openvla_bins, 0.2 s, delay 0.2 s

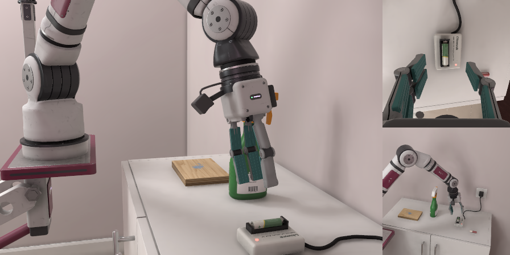R 107 74 619, 19 98 2, 26 -3 -96, 64. Camera 303, 0 -98 -19

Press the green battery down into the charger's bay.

120 114 134 117 131 114 179
